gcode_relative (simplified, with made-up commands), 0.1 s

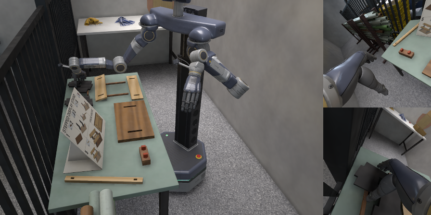R 462 -588 26, 10 -8 -99, -68 -74 -1, 96, tips 15 -10 124, 21 104 125, 4 104 125, -13 105 122, -28 103 103. L 359 380 252, 13 -3 -99, -82 -56 -9, 96, tips 15 12 123, 21 -106 124, 4 -106 125, -13 -107 122, -28 -104 102. Base. Camera 1166 1066 916, -57 -61 -55, -73 68 0

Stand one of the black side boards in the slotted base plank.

T1 G91 G1 X0.0 Y0.0 Z0.0 A0.0 B0.0 C0.0 S85.1
T1 M100 (thumb) 0.0 3.6 0.3
T1 M100 (index) 0.0 -5.6 0.4
T1 M100 (middle) 0.0 -5.9 0.0
T1 M100 (ring) 0.0 -6.0 0.0
T1 M100 (little) 0.0 -3.6 1.9
